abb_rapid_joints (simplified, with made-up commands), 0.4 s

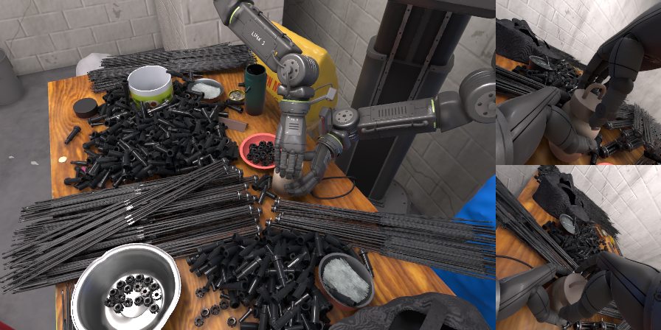R joints 9 59 -58 126 5 -55 58, 353 -187 98, 0 -1 -100, 96 29 -1, 63, tips 13 2 104, 18 77 106, 3 77 105, -10 77 102, -22 75 92. L joints 13 -5 -86 61 108 56 5, 357 -200 51, 47 -81 -34, -87 -50 0, 59, tips 14 -5 104, 17 -76 105, 3 -77 106, -11 -77 102, -23 -75 92. Torso joints 794. Camera 872 -88 703, -60 -24 -76, -38 92 1
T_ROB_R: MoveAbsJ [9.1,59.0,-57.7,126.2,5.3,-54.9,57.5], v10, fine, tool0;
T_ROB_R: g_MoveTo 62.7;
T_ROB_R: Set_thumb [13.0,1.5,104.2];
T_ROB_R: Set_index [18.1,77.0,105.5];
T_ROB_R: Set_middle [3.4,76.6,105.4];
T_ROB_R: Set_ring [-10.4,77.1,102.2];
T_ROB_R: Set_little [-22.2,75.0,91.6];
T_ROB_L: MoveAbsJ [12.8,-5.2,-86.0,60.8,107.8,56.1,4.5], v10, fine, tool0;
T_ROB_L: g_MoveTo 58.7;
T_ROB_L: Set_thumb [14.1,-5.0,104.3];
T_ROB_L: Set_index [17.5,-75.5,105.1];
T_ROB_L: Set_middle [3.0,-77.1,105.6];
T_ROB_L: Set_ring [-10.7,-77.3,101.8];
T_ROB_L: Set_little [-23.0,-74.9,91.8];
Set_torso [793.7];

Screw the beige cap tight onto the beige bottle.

T_ROB_R: MoveAbsJ [38.5,66.7,-82.8,115.8,63.4,-28.5,-17.6], v300, fine, tool0;
T_ROB_R: g_MoveTo 62.9;
T_ROB_R: Set_thumb [13.0,0.6,104.6];
T_ROB_R: Set_index [18.1,76.8,105.6];
T_ROB_R: Set_middle [3.4,77.2,105.4];
T_ROB_R: Set_ring [-10.4,77.8,102.0];
T_ROB_R: Set_little [-22.9,78.1,90.3];
T_ROB_L: MoveAbsJ [12.8,-5.1,-86.0,60.8,107.8,56.1,4.8], v10, fine, tool0;
T_ROB_L: g_MoveTo 44.1;
T_ROB_L: Set_thumb [16.0,-52.1,89.3];
T_ROB_L: Set_index [17.4,-49.2,102.0];
T_ROB_L: Set_middle [3.4,-61.4,104.2];
T_ROB_L: Set_ring [-9.5,-69.6,102.3];
T_ROB_L: Set_little [-22.3,-74.7,91.8];
